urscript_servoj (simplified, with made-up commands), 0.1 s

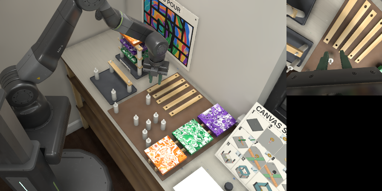R joints 61 53 78 0 49 -47, 270 -517 916, 0 0 -100, -25 -97 0, 31. Torso joints 538. Base. Camera -627 -461 1919, 63 0 -78, 0 -100 0
servoj([1.0683, 0.9283, 1.3615, 0.0008, 0.8491, -0.8201])
rq_move(184)
set_torso([0.538])
set_base([0.000, 0.000, 0.0000])

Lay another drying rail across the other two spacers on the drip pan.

servoj([1.1216, 0.9820, 1.2762, 0.0008, 0.8815, -0.7164])
set_base([0.000, 0.000, 0.0001])
